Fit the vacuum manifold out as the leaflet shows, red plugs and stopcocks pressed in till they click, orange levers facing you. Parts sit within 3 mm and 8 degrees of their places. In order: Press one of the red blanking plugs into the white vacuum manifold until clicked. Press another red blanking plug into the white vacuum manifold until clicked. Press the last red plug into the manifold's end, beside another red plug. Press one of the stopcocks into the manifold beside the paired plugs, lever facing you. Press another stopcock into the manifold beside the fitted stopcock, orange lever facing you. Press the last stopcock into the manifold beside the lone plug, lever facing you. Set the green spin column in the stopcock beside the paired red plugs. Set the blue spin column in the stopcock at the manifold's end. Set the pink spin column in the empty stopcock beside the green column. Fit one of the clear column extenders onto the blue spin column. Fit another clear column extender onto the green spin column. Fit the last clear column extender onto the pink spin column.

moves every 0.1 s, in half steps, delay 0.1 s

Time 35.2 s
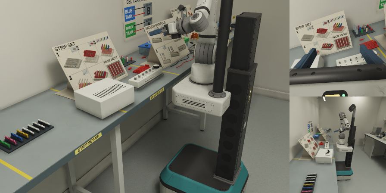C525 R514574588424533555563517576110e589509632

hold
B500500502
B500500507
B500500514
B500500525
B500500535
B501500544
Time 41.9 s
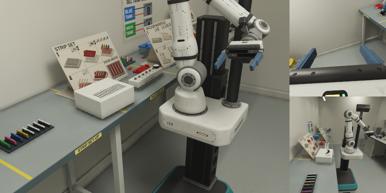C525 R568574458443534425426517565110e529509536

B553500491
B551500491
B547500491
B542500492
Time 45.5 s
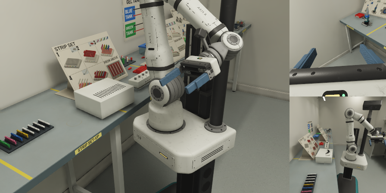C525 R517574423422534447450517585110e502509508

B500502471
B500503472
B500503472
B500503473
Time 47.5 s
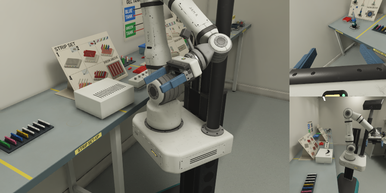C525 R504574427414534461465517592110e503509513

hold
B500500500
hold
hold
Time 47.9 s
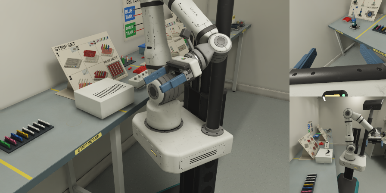C525 R503574427414534461465517592110e503509513

hold
hold
hold
hold
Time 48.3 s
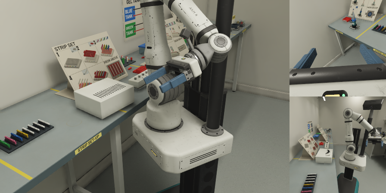C525 R503574427414534461465517592110e503509513

hold
hold
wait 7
B494500500
B483500500
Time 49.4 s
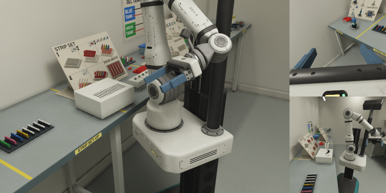C525 R504574427414534461465517592110e503509513

B471500501
B462499503
B458499504
B458499504
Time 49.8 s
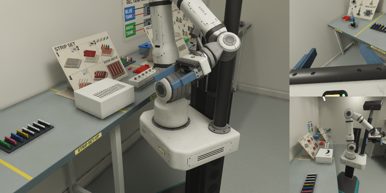C525 R513574432414534462465517592110e513509518

B461499504
B467498505
B478498505
B490498504
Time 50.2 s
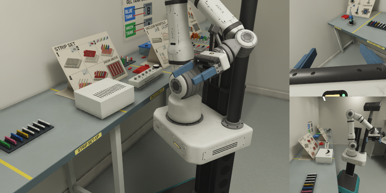C525 R528574439414533461465517592110e528509526

hold
hold
hold
B500500499
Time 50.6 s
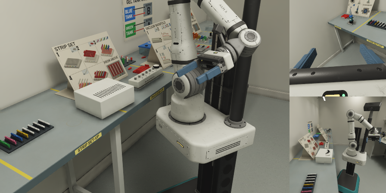C525 R530574440414534461465517592110e530509527

B500500495
B501500487
B501500475
B501500462
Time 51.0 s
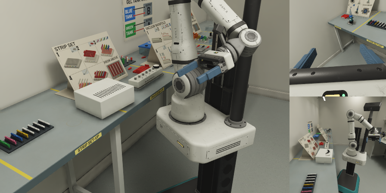C525 R530574440414533461465517592110e530509527

B501500449
B502500437
R496500501 B502501427
B501501417
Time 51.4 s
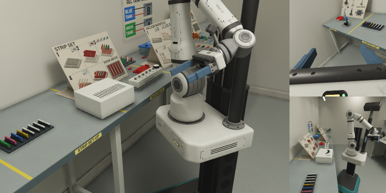C525 R522574443411534469474517595110e530509529

B501501409
B501502402
B502502395
B502504390
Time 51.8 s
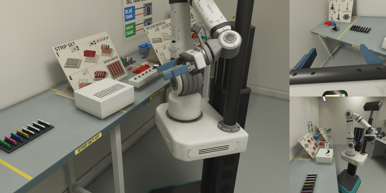C525 R508574451407534486491517598110e532509535

R500500500500502500500 B502504386
B502505382
B502506380
B503506381
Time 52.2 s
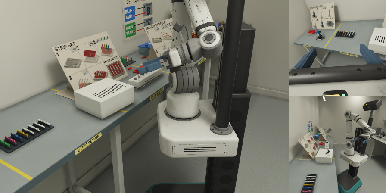C525 R493574464406534509515517597110e536509540

B503508385
R501500497 B501510389
B504507397
B505508402
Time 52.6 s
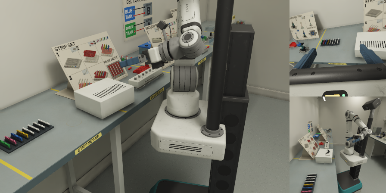C525 R482574480411533532539517591110e542509544

B503512413
B504510423
B505509431
R500500506 B504512442
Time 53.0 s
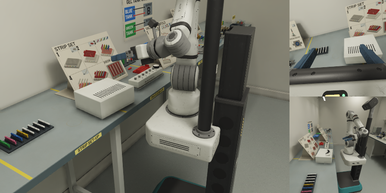C525 R476574497420533549557517581110e547509547

B504512452
R500500500500498500500 B505511460
B503513471
hold
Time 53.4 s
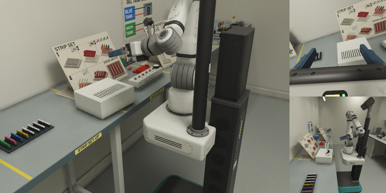C525 R474574506425534557564517575110e550509548

hold
hold
hold
hold
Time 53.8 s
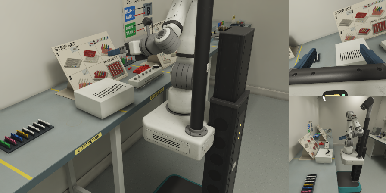C525 R474574508426534558566517573110e550509548

hold
R498502520497506494460 B500500500
R497504545494516489460
R496508580489526482460
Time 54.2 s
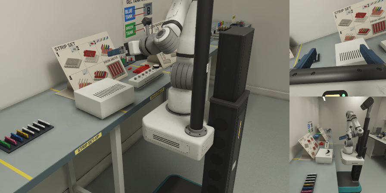C525 R473574510428535559567516572110e551509549

R497512602486534477500
R498514616483538477460
R499514620485538478460
R501516619486534482460
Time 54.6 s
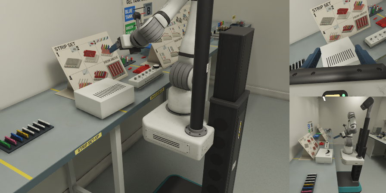C525 R472577530449551569584511553082e563512550

R502518620486530485460
R502522623488526486460
R502526626490520491467
R504528627493516493500
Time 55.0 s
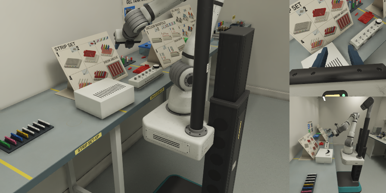C525 R472581556472564572595505532046e573512537

R508530628493514493500
R508532631494510495500
R508532631494508495500
R510530633496506496500
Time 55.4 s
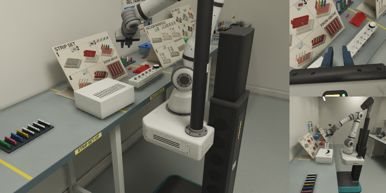C525 R473587583483569570598502522022e567510522

R507532633496506496500
R507532633496504496500
R505534631494504497500
R507534630
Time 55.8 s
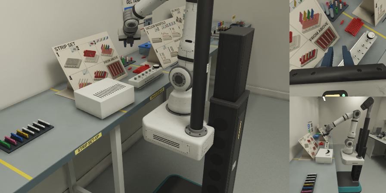C525 R474594612488573567598500518022e548507523

R508536631497502503500
R508536631497502503500
R507534633499504504500
R507532633500504503500
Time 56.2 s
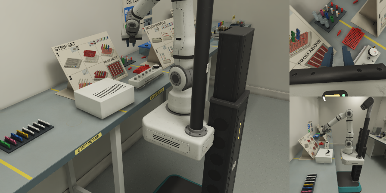C525 R476601640488575565599502515022e532508540

R506534634500506503500
R501536633503508500500
R494540632501510496500
R488544629501512493500
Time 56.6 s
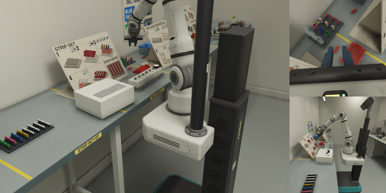C525 R477609668490575566599504511022e522514561

R484550628502514491500
R481552623501516493500
R480548611501518496500
R483540590503516500500
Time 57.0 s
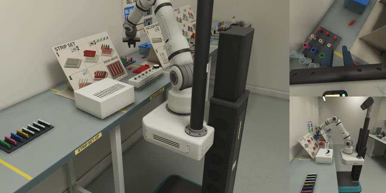C525 R475619695501575566600498501022e512529584

R489528563504512504500
R493516537
R497506516501502501500
R499502504
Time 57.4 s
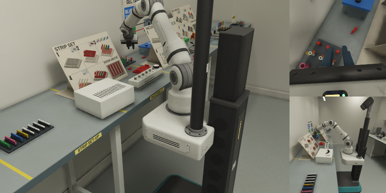C525 R472625709506574567600500492022e508540596

hold
hold
R498510509
R498520517
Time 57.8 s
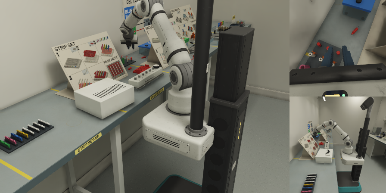C525 R472626710506574567600500491022e507541596

R500540518
R501554514
R500562506
R499560501
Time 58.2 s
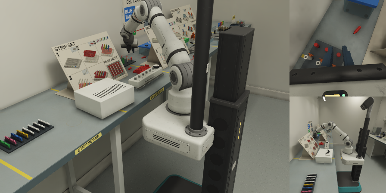C525 R472635714506574567600500491022e506546600

R499548499
R499532499
R500516500
hold
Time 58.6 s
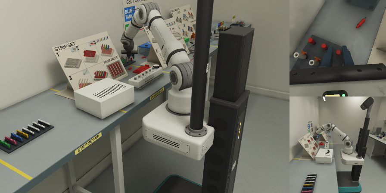C525 R472644714506574567600500491022e504551603

hold
hold
R501498499500500500478
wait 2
R500500500
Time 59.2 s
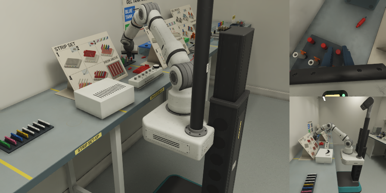C525 R472644713506574567600500491022e504551603

hold
hold
R500490500
R500474500
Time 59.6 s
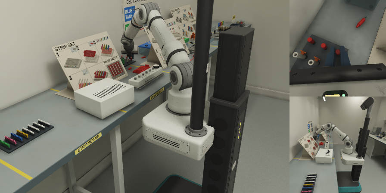C525 R472644713506574567600500491011e504551603

R502454491501494496500
R506442476502484489500
R510444447500472482500
R514452419500460476500
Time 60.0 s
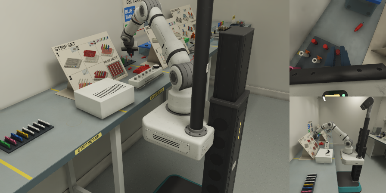C525 R472636711505573568600496497011e506546600

R520462397499462480500
R526472381495476493500
R526482373492494509500
R524486368490512518500
